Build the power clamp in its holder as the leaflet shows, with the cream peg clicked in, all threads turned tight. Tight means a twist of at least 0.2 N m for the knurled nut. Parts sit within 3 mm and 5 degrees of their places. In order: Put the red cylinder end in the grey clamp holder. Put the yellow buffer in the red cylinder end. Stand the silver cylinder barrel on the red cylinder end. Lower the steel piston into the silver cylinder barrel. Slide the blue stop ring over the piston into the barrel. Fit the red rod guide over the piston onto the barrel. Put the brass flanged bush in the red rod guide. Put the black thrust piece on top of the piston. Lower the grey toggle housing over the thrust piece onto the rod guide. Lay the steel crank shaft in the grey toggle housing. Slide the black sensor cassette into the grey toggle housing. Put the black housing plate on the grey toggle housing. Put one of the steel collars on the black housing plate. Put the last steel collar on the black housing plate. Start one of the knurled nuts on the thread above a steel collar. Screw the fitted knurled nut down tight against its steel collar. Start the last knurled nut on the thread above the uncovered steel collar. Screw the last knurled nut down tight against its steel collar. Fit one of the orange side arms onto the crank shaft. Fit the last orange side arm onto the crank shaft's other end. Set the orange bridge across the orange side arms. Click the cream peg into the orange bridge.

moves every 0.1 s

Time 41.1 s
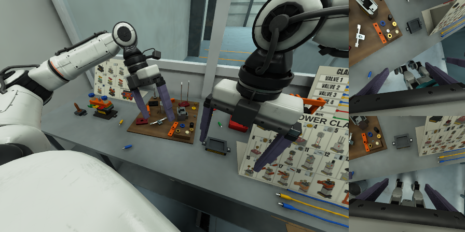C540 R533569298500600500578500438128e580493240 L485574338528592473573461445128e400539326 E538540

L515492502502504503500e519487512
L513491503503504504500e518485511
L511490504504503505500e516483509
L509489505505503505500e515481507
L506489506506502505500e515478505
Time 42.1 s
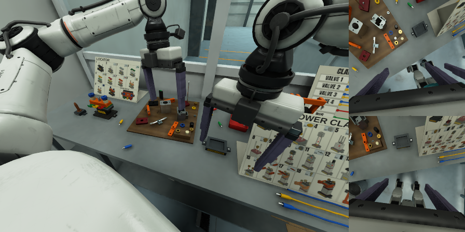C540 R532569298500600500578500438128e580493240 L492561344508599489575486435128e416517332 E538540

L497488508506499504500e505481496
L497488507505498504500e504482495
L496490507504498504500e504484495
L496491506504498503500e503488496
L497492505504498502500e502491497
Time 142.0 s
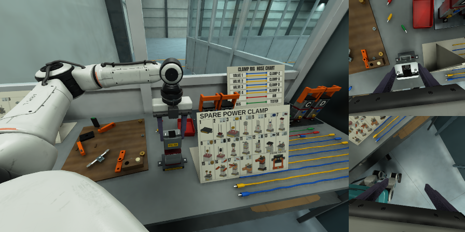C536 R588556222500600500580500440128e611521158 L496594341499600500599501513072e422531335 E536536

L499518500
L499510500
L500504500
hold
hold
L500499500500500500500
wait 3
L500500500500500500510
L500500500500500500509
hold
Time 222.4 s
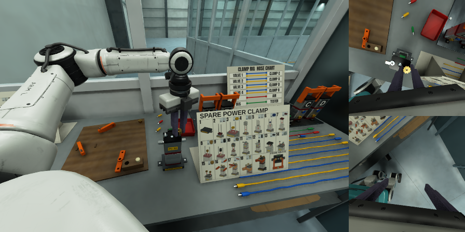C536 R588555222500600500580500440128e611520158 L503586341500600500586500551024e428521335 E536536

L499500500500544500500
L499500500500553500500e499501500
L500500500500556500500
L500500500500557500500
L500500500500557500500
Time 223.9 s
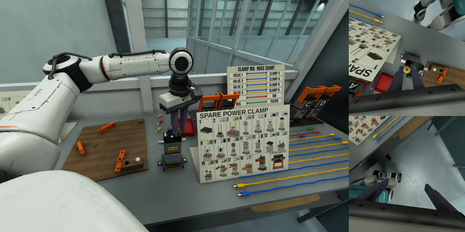C536 R588555222500600500580500440128e611520158 L503586341500600500413500451024e428527336 E536536

L500500500500547500500
L500500499500540500500
L500500499500533500500e499500500
L500500500500527500500
L500500501499521500500
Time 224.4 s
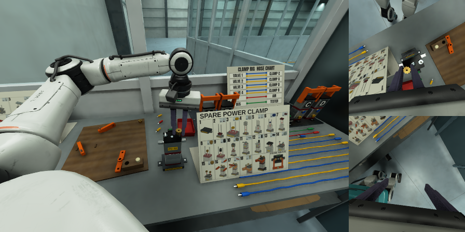C536 R588556222500600500580500440128e611521158 L503586341500600500402500520024e429528337 E536536

L500500500499512500500
L500500500500505500500
hold
hold
L500500500500502500511
hold
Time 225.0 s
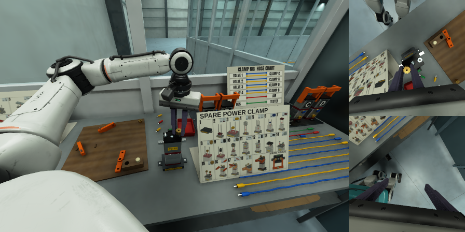C536 R588556222500600500580500440128e611521158 L503586341500600499404500529023e429529337 E536536

hold
hold
hold
hold
L500495500
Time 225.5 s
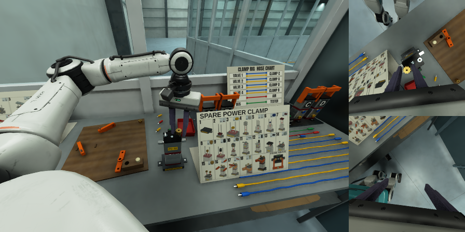C536 R588556222500600500580500440128e611521158 L503586341500600499405500531034e429529337 E536536

L500486500
L496475505501497500500
L490467512501494500500
L481476523502489499504e488492495
L472499535503482499500e477500493
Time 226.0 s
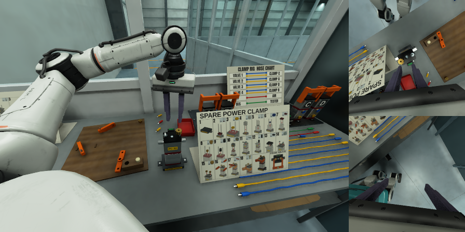C536 R588556222500600500580500440128e611520158 L497574349501600502402500518034e426525336 E536536

L466516543503479500500
L465522545503478500500
L465523544504478501500
L465523543504479501500
L465524543504479501500
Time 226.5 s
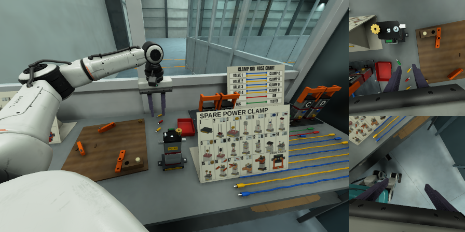C536 R588555222500600500580500440128e611520158 L478586374498600507403500476038e415531332 E536536

L466526543504479501500e492507497
L466528542504479502500e497505499
L467528541504480502500
L468529540504480502500
L468530540504480502500
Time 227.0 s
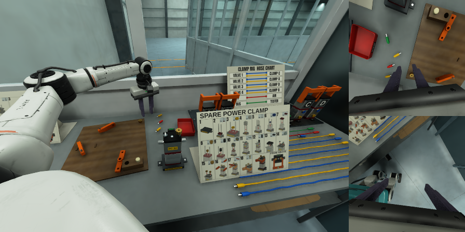C536 R588555222500600500580500440128e611520158 L459601396491599511420500440038e414535333 E536536

L468531540504481502500
L468531539504481503500
L471530535503482503500
L477527530503485502500
L485523521502490502500
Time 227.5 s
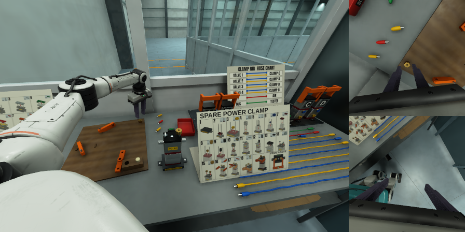C536 R588555222500600500580500440128e611520158 L443618415484598511444500417038e427542337 E536536

L494519510
L500513504502499500500
L501506502
hold
hold
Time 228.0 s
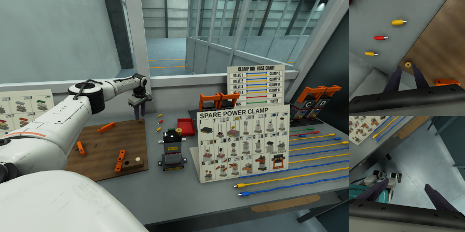C536 R588555222500600500580500440128e611520158 L442622417483598512445501416038e431545338 E536536

hold
hold
L499504498499500500500
L497509496499499501500
L498513497
L499514499e503502500
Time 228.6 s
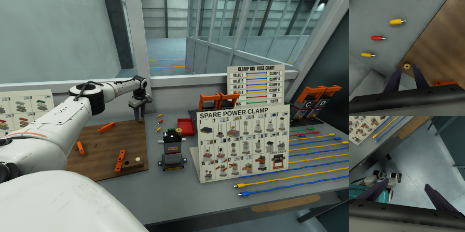C536 R588555222500600500580500440128e611520158 L441626416482598511446499416038e431547338 E536536

L500513500
L500510500
L500506500
L500502500
hold
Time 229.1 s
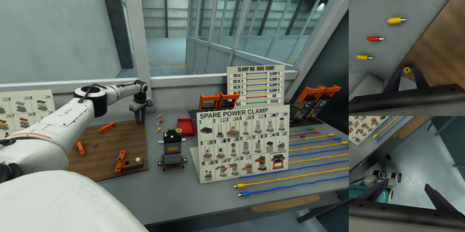C536 R588556222500600500580500440128e611521158 L442631416482598511446500416038e433548338 E536536

L500500500500500500462
hold
hold
hold
hold
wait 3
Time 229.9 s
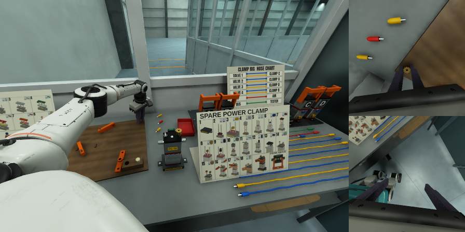C536 R588556222500600500580500440128e611521158 L442631416482598511446500416023e433548338 E536536

L501491498500498500500
L503481494500495500500
L510473483500486499500
L518469470500475499500
L523466462500468500500
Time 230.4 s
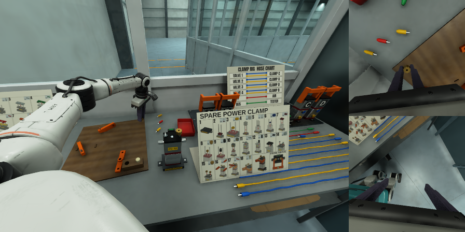C536 R588556222500600500580500440128e611521158 L447618406480598507472501404023e425542337 E536536

L525465457499464500500
L526465455498462500500
L527466455498462500500e497486498
L528467455498462500500e499486499
L529468454498461500500e499490499
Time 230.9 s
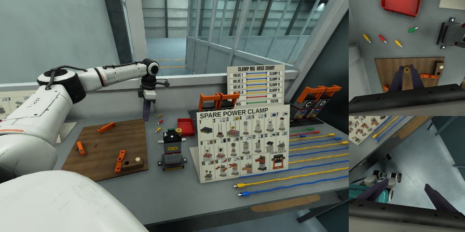C536 R588555222500600500580500440128e611520158 L462599382481598492542501409023e420535335 E536536

L530469453498460499500e498492499
L531471453499460499500e498492499
L532472452499459500500e497493498
L532474452498459500500e497494498
L532476453498460499500e497493498
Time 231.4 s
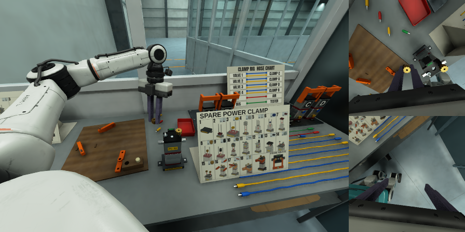C536 R588556222500600500580500440128e611520158 L478584356492598482593501463023e418530334 E536536

L531477456499461499500e498492498
L527482462499466499500e498493498
L522489469498473499500
L514499481498483499500
L507508491499492499500
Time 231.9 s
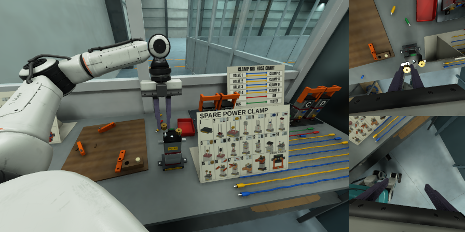C536 R588555222500600500580500440128e611520158 L489578340502598480599500512023e417528333 E536536

L503507497
hold
hold
L500501500
L501502500
L501504500
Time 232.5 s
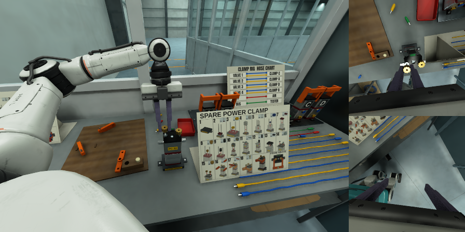C536 R588555222500600500580500440128e611520158 L490580339503598479599500513023e417528333 E536536

L501505500
L500505500
L500505500
L500506500
L500506500
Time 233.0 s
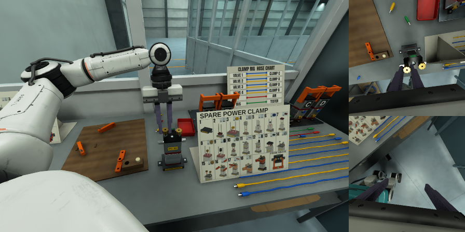C536 R588555222500600500580500440128e611520158 L490583339503598479599500513023e416530333 E536536

L500505500
hold
hold
L500501500500500500510
hold
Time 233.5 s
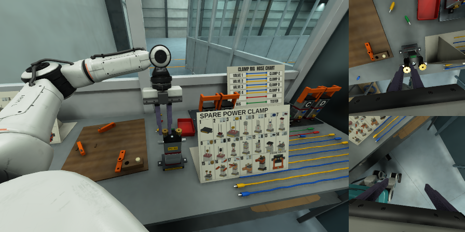C536 R588555222500600500580500440128e611520158 L490584339503598479599500513025e416530333 E536536

hold
hold
L501500500501496501500
L501500501503485501500
L501500501505473502500
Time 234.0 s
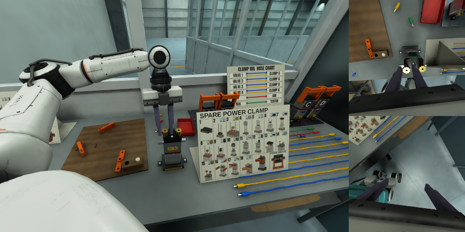C536 R588555222500600500580500440128e611520158 L490584340505598483596501529033e415530333 E536536

L500500501506461503500
L501501501507455505500e495494497
L500501500507454507500
L500500500506458506500
L499500500504468505500
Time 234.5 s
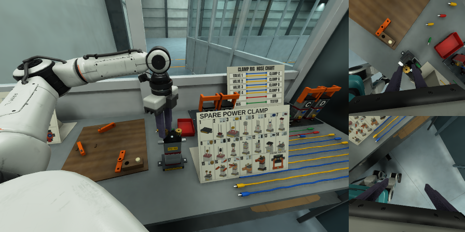C536 R588556222500600500580500440128e611521158 L490585340502600499546500589033e414528332 E536536

L499501500502479504467
L499501500500490502500
L499501500
hold
hold
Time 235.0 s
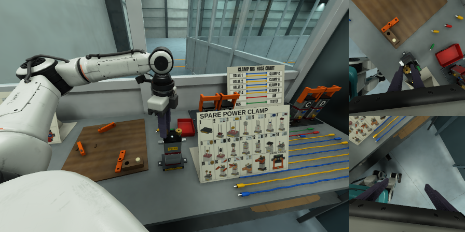C536 R588556222500600500580500440128e611521158 L490585340499600499534501594025e416527332 E536536

hold
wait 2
L500500500501514499500
L500501500501530499500
L500501500500543499500e498500499
L500501500500552499500
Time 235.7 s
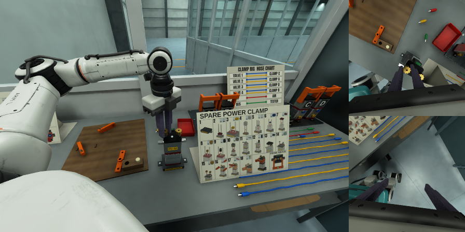C536 R588556222500600500580500440128e611521158 L490585340500600500575500566025e415528332 E536536

L500501500501555500500
L500501500501556500500
L501501500500556500500e499501500
L501501500500556500500
L500501500501556500500
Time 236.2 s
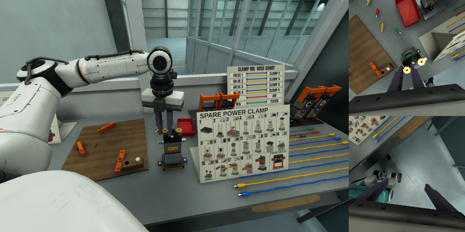C536 R588555222500600500580500440128e611520158 L490585340500600500594500465025e415528332 E536536

L500501500500556500500
L500501500500556500500e500500500
L500501500501556500500
L501501500501556500500
L501501500500555500500
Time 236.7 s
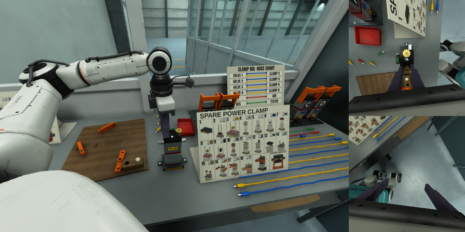C536 R588556222500600500580500440128e611521158 L490585340501600500514500401025e415530333 E536536

L500501500500555500500e500501500
L500501500501556500500
L500501500501556500500
L501501500501556500500
L501501500501556500500e500499500
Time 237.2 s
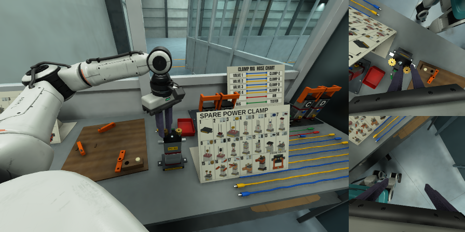C536 R588555222500600500580500440128e611520158 L490585340500600500420500440025e416531333 E536536

L501501500501556500500
L500501500501556500500
L500501500501556500500
L500501500500556500500
L501501500500556500500e500499500
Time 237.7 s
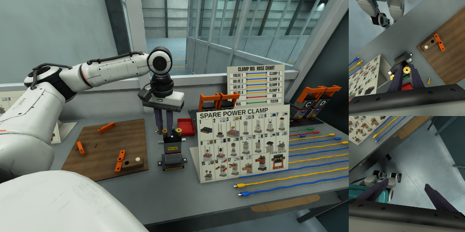C536 R588555222500600500580500440128e611520158 L490585340500600500409500541025e416532333 E536536

L501501500500556500500
L500501500500554500500
L500501500500546500500
L500501500500536500510
L500501500500520500508
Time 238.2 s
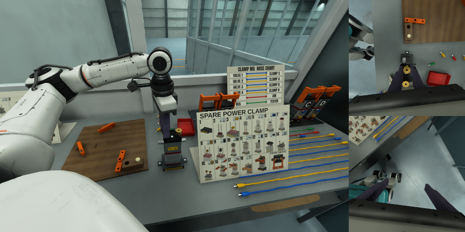C536 R588556222500600500580500440128e611520158 L490585340500600500471500596025e416533333 E536536

hold
hold
L501500500500498500500
L500499500500485500500
L500499500500470500500e498496499
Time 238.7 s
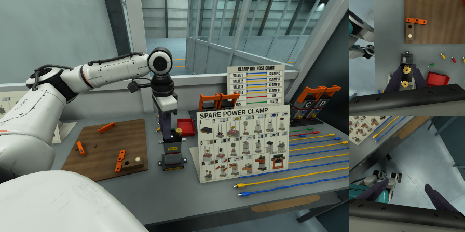C536 R588555222500600500580500440128e611520158 L490585340500600500457500590034e416533333 E536536

L500500500500457500500
L500500500500448500500
L500500500500443500500
L500500500500442500500e498496499
L500500500500443500500
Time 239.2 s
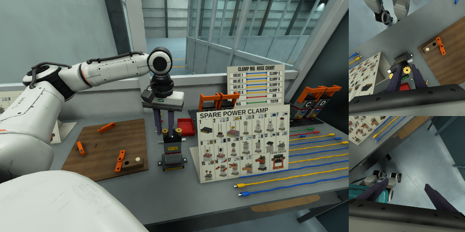C536 R588555222500600500580500440128e611520158 L490585340500600500401500511033e416532333 E536536

L500500500500443500500
L500500500500443500500
L500500500500443500500
L500500500500443500500e498496499
L500500500500442500500
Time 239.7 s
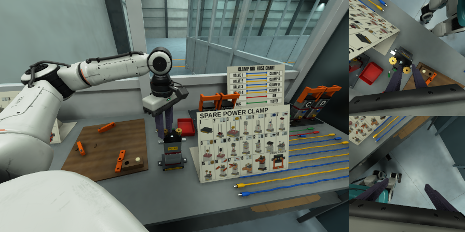C536 R588555222500600500580500440128e611520158 L490585340500600501445501416033e416531333 E536536

L500500500500442500500
L500500500499443500500
L500500500499443499500e500496499
L500500500500443500500
L500500500500443500500
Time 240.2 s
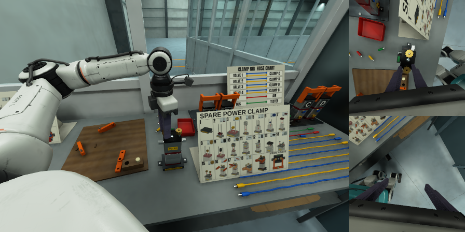C536 R588555222500600500580500440128e611520158 L490585340500600501550500413033e415530333 E536536

L500500500500443500500
L500500500499443500500e499495499
L500500500499443499500
L500500500500442499500
L500500500500442500500
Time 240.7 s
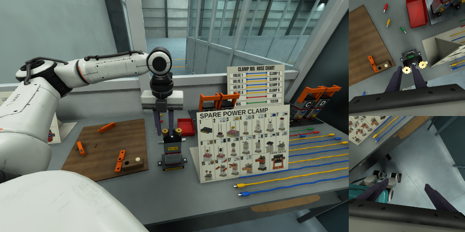C536 R588555222500600500580500440128e611520158 L490586340501600501600499505033e415528332 E536536

L500500500499443500500
L500500500499443500500e499496499
L500500500500443500500
L500500500500445500467
L500500500500457500500
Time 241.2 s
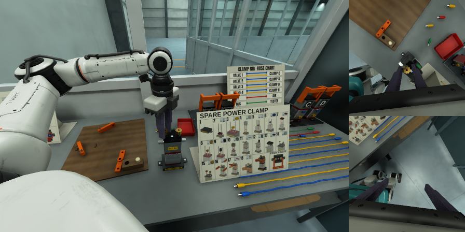C536 R588555222500600500580500440128e611520158 L490585340500600500545500589033e415527332 E536536

L500500500500472500500
L500500500500486500500
hold
hold
hold
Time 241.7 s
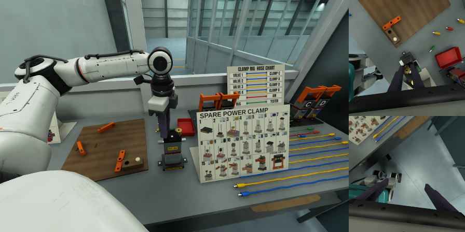C536 R588555222500600500580500440128e611520158 L490585340500600500527500596025e415527332 E536536

hold
hold
L500500500500515500500
L500500500500531500500e498497499
L500500500500543500500
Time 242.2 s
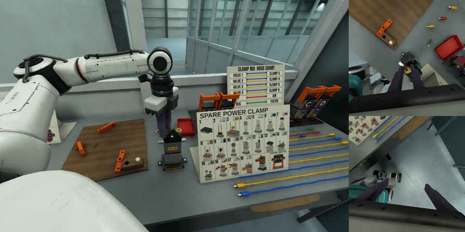C536 R588555222500600500580500440128e611520158 L490585340500600500556500583025e415527332 E536536

L500500500501551500500
L500500500500555500500
L500500500500557500500
L500500500501557500500e499502500
L500500500500556500500
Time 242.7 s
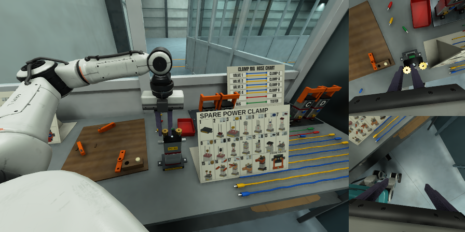C536 R588555222500600500580500440128e611520158 L490586340500600500600500491025e415529332 E536536

L500500500500556500500
L500500500500557500500e500500500
L500500500500557500500
L500500500501556500500
L500500500501556500500
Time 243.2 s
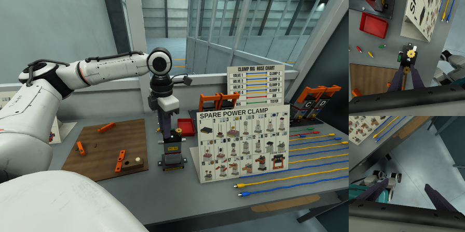C536 R588556222500600500580500440128e611520158 L490586340500600500539500408025e415530332 E536536

L500500500500557500500e500500500
L500500500501557500500
L501500500501556500500
L501500500500556500500
L500500500501557500500
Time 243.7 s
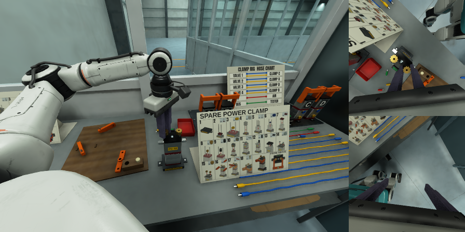C536 R588556222500600500580500440128e611521158 L490586340500600500437500423025e416531333 E536536

L500500500501557500500e499498499
L500500500500556500500
L500500500500556500500
L500500500501557500500
L500500500501557500500
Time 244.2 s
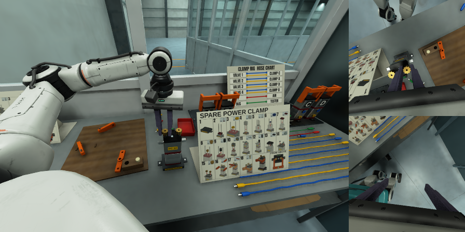C536 R588555222500600500580500440128e611520158 L490585340500600500402500520025e416532333 E536536

L500500500500556500500e500500500
L500500500500556500500
L500500500500555500500
L500500500500547500500
L500500500501536500510
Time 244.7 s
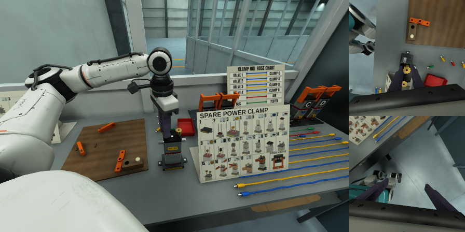C536 R588555222500600500580500440128e611520158 L490586340501600500462500592025e416533333 E536536

L500500500501520500508
L500500500500506500500
hold
L500500500500500500500
hold
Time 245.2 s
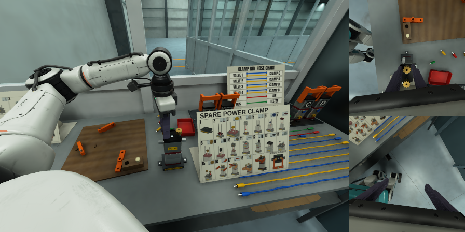C536 R588555222500600500580500440128e611520158 L490586340501600500472500596033e416534333 E536536

L500500500500498500500
L500500500500485500500e498495499
L500500500500470500500
L500499500500457500500
L500500500500448500500
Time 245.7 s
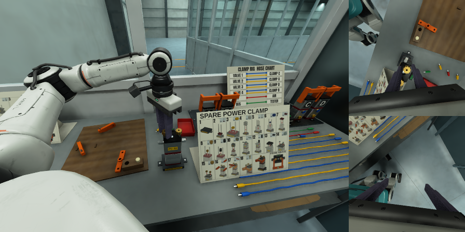C536 R588556222500600500580500440128e611521158 L490586340501600500428500570033e416533333 E536536

L500500500500444500500
L500500499499443500500e498496499
L500500500499442500500
L500500501500442500500
L500500500500443500500
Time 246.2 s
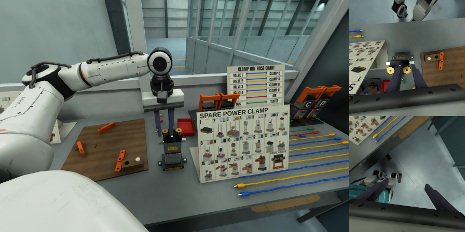C536 R588555222500600500580500440128e611520158 L490586340500600500405500468033e416531333 E536536

L500500500500443500500
L500500500500443500500e498496499
L500500500500443500500
L500499500500442500500
L500500500499442500500
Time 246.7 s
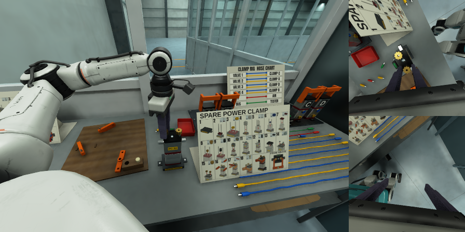C536 R588555222500600500580500440128e611520158 L490585340500600500486501401033e416531333 E536536

L500500500499443500500e498496499
L500500500500443500500
L500500500500443500500
L500500499500443500500
L500500500500443500500e498496499
